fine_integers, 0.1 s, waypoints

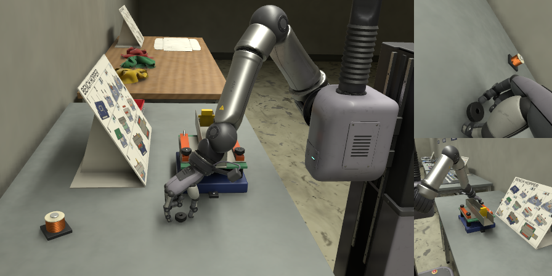R 452 106 14, 0 0 -100, 96 27 0, 23, tips 13 15 104, 13 64 106, 6 36 59, -8 34 52. Base. Camera 480 878 522, -10 -92 -38, -100 9 4
45180,10576,1374,-18954,-25048,25,2257,1289,1476,10421,1261,6387,10574,571,3600,5922,-816,3402,5201,0,0,0

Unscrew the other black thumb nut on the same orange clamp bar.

45201,10567,1605,-18955,-25051,23,2296,1258,1481,10420,1265,6412,10572,474,3608,6229,-819,3395,5382,-17,-6,-1
